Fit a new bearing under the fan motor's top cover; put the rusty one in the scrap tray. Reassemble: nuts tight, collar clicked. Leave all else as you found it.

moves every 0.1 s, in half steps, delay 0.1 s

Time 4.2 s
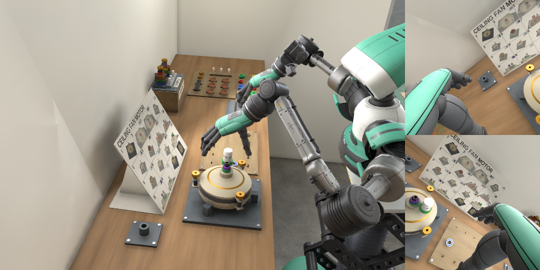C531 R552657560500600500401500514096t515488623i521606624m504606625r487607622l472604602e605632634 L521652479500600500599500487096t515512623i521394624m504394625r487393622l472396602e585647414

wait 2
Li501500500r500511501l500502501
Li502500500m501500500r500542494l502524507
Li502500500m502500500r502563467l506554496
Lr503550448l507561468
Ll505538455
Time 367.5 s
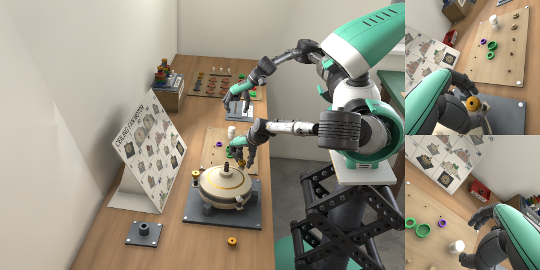C531 R542693621500600500401500511052t515514624i523580625m506580625r490540566l478539560e622650683 L543705543501600500561499420034t515478624i524429625m506429625r490460566l478461560e584619453

L496498502500420503500e465548507
L497498503502400501500
L500498503503390503500
L499498504500388503500e435480602
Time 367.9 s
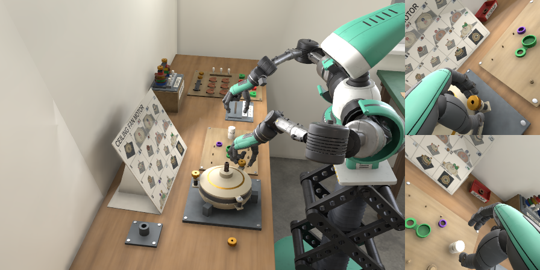C531 R542693620500600500401500511052t515514624i523580625m506580625r490540566l478539560e622650683 L542705543501600500594499467034t515478624i524429625m506429625r490460566l478461560e577627455

L497498503499388502500
L499500502499388502500e451490611
L500502500500388500500e465490604
L500500500498388499500
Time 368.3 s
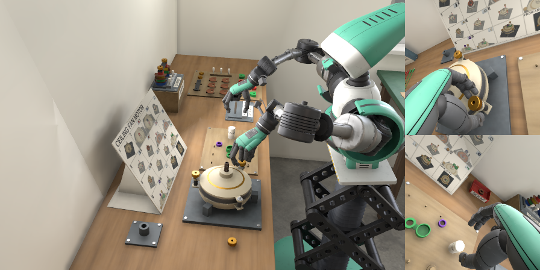C531 R542693621500600500401500511052t515514624i523580625m506580625r490540566l478539560e622650683 L542705543499600501588500548034t515478624i524429625m506429625r490460566l478461560e565624476

L503498500498388499500e483500577
L503502500498390499500e497478576
L503502500498404499500e523432585
L504500498500418497500e555394609
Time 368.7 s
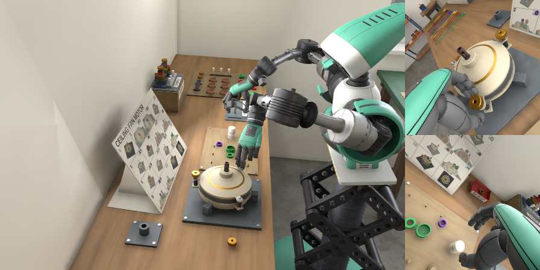C531 R542693620500600500401500511052t515514624i523580625m506580625r490540566l478539560e622650683 L542705543499600500524500597034t515478624i524429625m506429625r490460566l478461560e561623493

L500496497500428500500e566404611
L496494499500456503500e544450569
L497498500
L498500499501498498500
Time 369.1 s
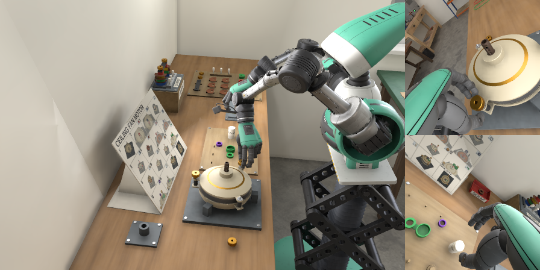C531 R542693621500600500401500511052t515514624i523580625m506580625r490540566l478539560e622650683 L542705544499600500475500597034t515478624i524429625m506429625r490460566l478461560e571606513

hold
Lt500497500i500503500m500502500
L500498500500502500500t500495500i500505500m500504500
Li500505500m500504500
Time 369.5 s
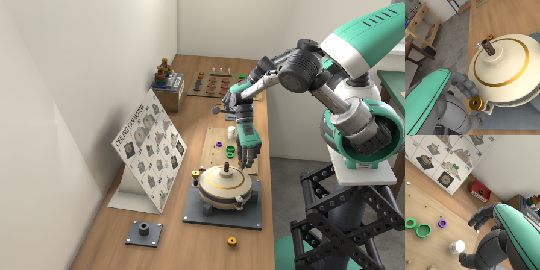C531 R542693620500600500401500511052t515514624i523580625m506580625r490540566l478539560e622650683 L542705543499600500474500597033t516478624i524430625m506429625r490460566l478461560e571606513

L500500497500502500500t499496500i500505500m500504500
L500500497500504500500t499496500i500505500m500504500e495504491
L498498499500506500500t500501500i500500499m500504500e492506488
L500500500500516500500i500499500m500504500e492508485
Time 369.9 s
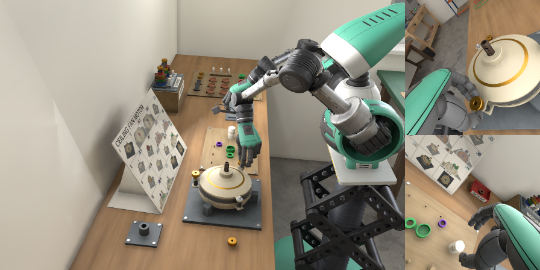C531 R542693620500600500401500511052t515514624i523580625m506580625r490540566l478539560e622650683 L542705543499600500476499597024t515474625i524435626m506434625r490460566l478461560e571606512

L503500500498554499500m500505500e482518456
L503500500500594497500t500492499i499504500m500502499e469536422
L500498500501610498500t501486497i499508498m500504498r500500497l501500497e477532410
L498500499502614501500t501481495i499511497m500506497
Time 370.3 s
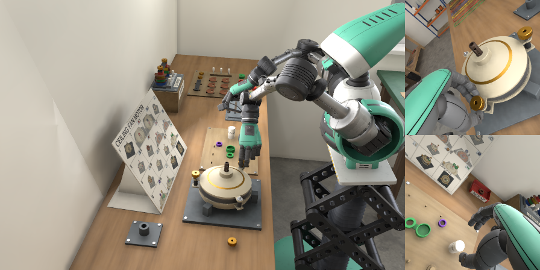C531 R542693621500600500401500511052t515514624i523580625m506580625r490540566l478539560e622650683 L542705543501600500515500599022t515473624i524434626m506438625r490460566l478461560e567610503

L498500499502616501500m500506497r500500497
L499498502500616500500t502482495i498511497m500507498r500500497l501500498
L499500502500614500500l501500498
L500500503501616498500i498512497m500507497r500500497l500500498e525548367
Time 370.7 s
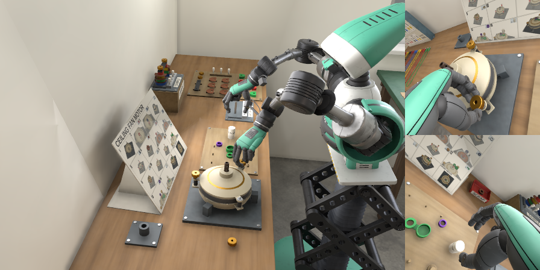C531 R542693620500600500401500511052t515514624i523580625m506580625r490540566l478539560e622650683 L542705542501600500584499553018t514470624i524435626m506438625r490460562l479460556e569610485

L500500503501616498500r500499497l500500498e531584351
L502500501500612500500
L503500503500602500500t504484495r500499498l500499498
L503502503500590497500
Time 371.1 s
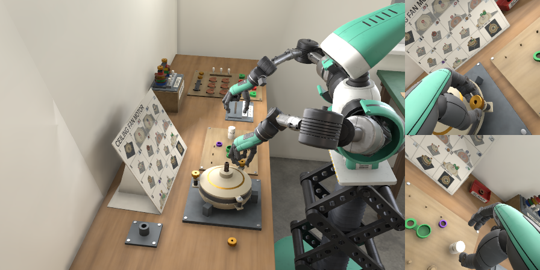C531 R542693620500600500401500511052t515514624i523580625m506580625r490540566l478539560e622650683 L541705542501600500596499472017t514469624i524435626m506438625r490460559l479460554e577622458

L503502503500582497500e529506469
L503502503501574498500i498513496m500508497r500499498l500499498
L505502504503568497500e503530484
L505500504501566496500e491562482
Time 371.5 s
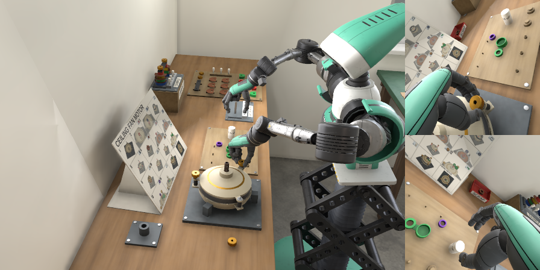C531 R542694620500600500401500511052t515514624i523580625m506580625r490540566l478539560e622650683 L541705542499600499561500421018t513469624i524435626m506438625r490459557l478459552e583625450

L505500504500572497500t506483495i499511497r500498499e482578487
L506500505500578497500e475578502
L506500505501584496500e467572514
L507500504500596494500
